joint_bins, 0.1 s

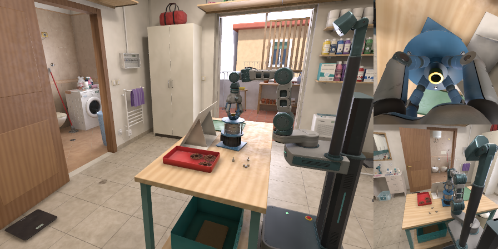R joints -29 37 -1 102 0 80 18, 520 35 217, 0 0 -100, 89 -45 0, 41, tips 0 -29 157, 30 0 157, 0 31 157, -31 0 157. Torso joints 581. Base. Camera 291 1434 585, 36 -88 -29, -93 -38 -1

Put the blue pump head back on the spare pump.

128 128 128 130 128 126 128 42 128 128 128 128 128 128 128 128 128 128 128 128 128 128 128 128
